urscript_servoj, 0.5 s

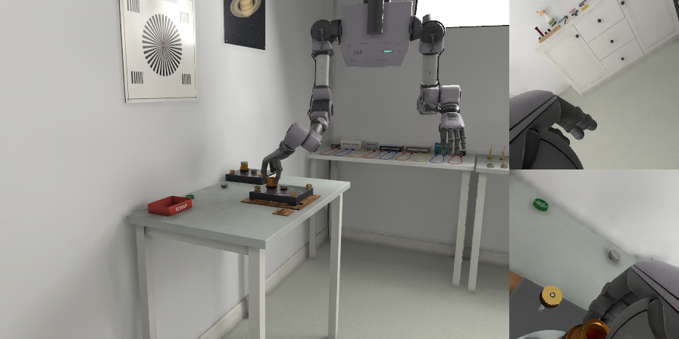R joints 8 -2 67 -37 -91 116, 394 -359 75, -1 -1 -100, -35 -94 1, 26, tips 15 26 124, 22 68 125, 5 67 125, -12 43 56, -28 41 51. L joints -30 4 133 2 -66 3, 310 280 215, 0 0 -100, -100 0 0, 96, tips 15 12 123, 26 -105 124, 5 -107 125, -16 -106 122, -40 -102 103. Torso joints 677. Base. Camera 1988 88 434, -93 -30 -19, -31 95 0
servoj([0.1377, -0.0417, 1.1720, -0.6485, -1.5838, 2.0205]) # right
rq_move(185) # right
set_thumb([0.015, 0.026, 0.124]) # right
set_index([0.022, 0.068, 0.125]) # right
set_middle([0.005, 0.067, 0.125]) # right
set_ring([-0.012, 0.043, 0.056]) # right
set_little([-0.028, 0.041, 0.051]) # right
servoj([-0.5202, 0.0616, 2.3238, 0.0269, -1.1568, 0.0459]) # left
rq_move(0) # left
set_thumb([0.015, 0.012, 0.123]) # left
set_index([0.026, -0.105, 0.124]) # left
set_middle([0.005, -0.107, 0.125]) # left
set_ring([-0.016, -0.106, 0.122]) # left
set_little([-0.040, -0.102, 0.103]) # left
set_torso([0.677])
set_base([0.000, 0.000, 0.0000])

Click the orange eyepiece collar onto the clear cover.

servoj([0.1485, -0.0407, 1.1062, -0.6466, -1.5397, 2.0532]) # right
rq_move(224) # right
set_thumb([0.018, 0.054, 0.114]) # right
set_index([0.021, 0.053, 0.121]) # right
set_middle([0.005, 0.053, 0.120]) # right
servoj([-0.5210, 0.0653, 2.3255, 0.0279, -1.1579, 0.0486]) # left
